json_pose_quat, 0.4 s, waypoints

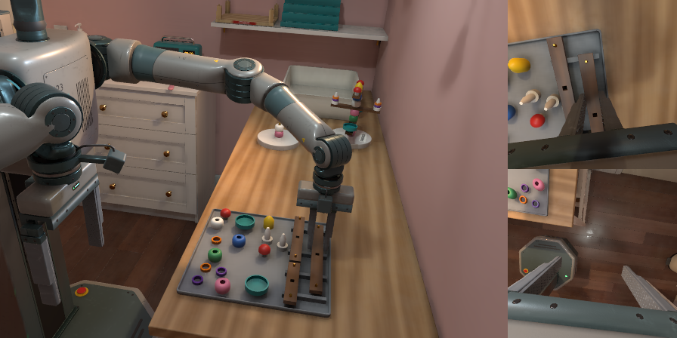R 343 -411 226, 0 0 -100, 0 -100 0, 128. L 745 -14 36, 0 0 -100, 100 0 0, 27. Base. Camera 685 -894 698, -11 88 -47, 99 16 5
{"right": {"position": [0.343, -0.411, 0.226], "rotation": [0.000, -1.000, 0.000, 0.001], "gripper": 0.128}, "left": {"position": [0.745, -0.014, 0.036], "rotation": [0.000, 0.708, 0.707, 0.002], "gripper": 0.027}, "base": [0.000, 0.000, 0.000]}

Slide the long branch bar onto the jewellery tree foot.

{"right": {"position": [0.343, -0.410, 0.226]}, "left": {"position": [0.716, 0.105, 0.142], "rotation": [-0.001, 0.705, 0.710, 0.001], "gripper": 0.012}}
